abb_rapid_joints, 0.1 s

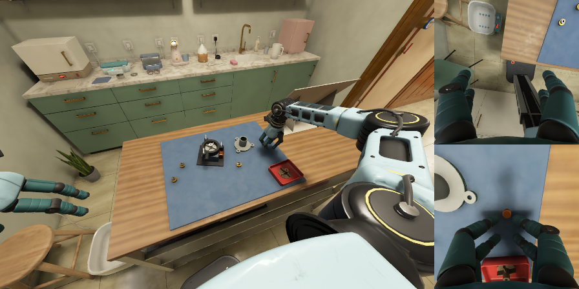R joints 85 79 -103 82 -88 72 -76, 443 -512 45, 0 0 -100, -18 -98 0, 20, tips 19 -19 131, 19 17 130, -19 18 130, -19 -18 130. L joints 130 63 -104 126 -63 98 -27, 352 212 296, 0 0 -100, 0 -100 0, 112, tips 19 66 131, 19 -66 131, -19 -66 131, -19 66 131. Torso joints 745. Base. Head -28 47. Camera 123 -39 585, 60 -33 -73, -47 -88 0
T_ROB_R: MoveAbsJ [85.1,78.6,-103.2,81.9,-88.4,71.9,-76.2], vmax, fine, tool0;
T_ROB_R: g_MoveTo 19.9;
T_ROB_R: Set_thumb [18.8,-18.6,130.6];
T_ROB_R: Set_index [18.6,17.5,130.4];
T_ROB_R: Set_middle [-18.6,17.7,130.1];
T_ROB_R: Set_ring [-18.6,-17.9,130.3];
T_ROB_L: MoveAbsJ [129.9,62.8,-103.7,125.7,-62.6,97.6,-27.4], vmax, fine, tool0;
T_ROB_L: g_MoveTo 111.7;
T_ROB_L: Set_thumb [18.6,66.1,131.0];
T_ROB_L: Set_index [18.6,-66.1,131.1];
T_ROB_L: Set_middle [-18.6,-66.1,131.1];
T_ROB_L: Set_ring [-18.6,66.1,131.0];
Set_torso [744.6];
Set_base [0.0,0.0,0.0];
Set_head [-28.3,46.5];

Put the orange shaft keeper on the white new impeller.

T_ROB_R: MoveAbsJ [82.7,77.1,-104.0,80.4,-88.2,68.8,-76.2], vmax, fine, tool0;
T_ROB_R: g_MoveTo 23.3;
T_ROB_R: Set_thumb [18.8,-19.9,131.0];
T_ROB_R: Set_index [18.6,19.8,131.2];
T_ROB_R: Set_middle [-18.6,19.6,130.9];
T_ROB_R: Set_ring [-18.6,-19.8,131.1];
Set_base [0.0,-0.1,0.0];
Set_head [-28.2,46.5];
